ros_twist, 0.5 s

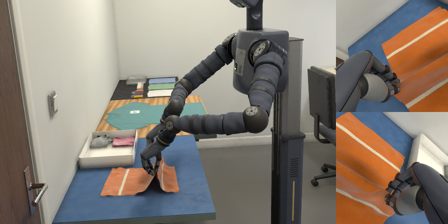R 522 35 95, -7 1 -100, 98 -21 -7, 0, tips 16 42 123, 21 57 125, 4 55 124, -13 52 122, -28 54 109. L 563 236 101, -8 -11 -99, -98 20 6, 0, tips 15 -38 125, 21 -51 126, 4 -49 125, -13 -47 122, -28 -49 109. Base. Camera 700 1752 748, -13 -96 -26, -99 15 -6

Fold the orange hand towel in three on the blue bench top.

right_twist: {linear: {x: 0.112, y: -0.023, z: 0.069}, angular: {x: 0.03, y: 0.14, z: 0.00}}
right_gripper: {position: 0.000}
right_thumb: {thumb_x: 0.000, thumb_y: 0.000, thumb_z: 0.000}
right_index: {index_x: 0.000, index_y: -0.005, index_z: 0.000}
right_middle: {middle_x: 0.002, middle_y: -0.002, middle_z: -0.001}
right_ring: {ring_x: 0.000, ring_y: -0.002, ring_z: 0.000}
right_little: {little_x: 0.000, little_y: -0.002, little_z: 0.000}
left_twist: {linear: {x: 0.114, y: -0.023, z: 0.070}, angular: {x: 0.03, y: 0.16, z: 0.00}}
left_gripper: {position: 0.000}
left_thumb: {thumb_x: 0.000, thumb_y: 0.000, thumb_z: 0.000}
left_index: {index_x: 0.000, index_y: 0.000, index_z: 0.000}
left_middle: {middle_x: 0.000, middle_y: 0.000, middle_z: 0.000}
left_ring: {ring_x: 0.000, ring_y: 0.000, ring_z: 0.000}
left_little: {little_x: 0.000, little_y: 0.000, little_z: 0.000}
cmd_vel: {linear: {x: 0.000, y: 0.000}, angular: {z: 0.000}}
